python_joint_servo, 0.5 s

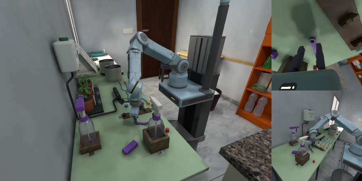R joints -1 56 45 98 -66 58 -96, 528 265 43, -2 -1 -100, -52 -86 2, 33. Torso joints 495. Camera 715 845 523, -28 -85 -45, -94 33 -4
arm.servo_j([-0.019, 0.979, 0.784, 1.707, -1.145, 1.011, -1.668])
arm.gripper.move(0.033)
torso.move(0.495)

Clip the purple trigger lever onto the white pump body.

arm.servo_j([-0.038, 1.020, 0.754, 1.700, -1.166, 0.968, -1.634])
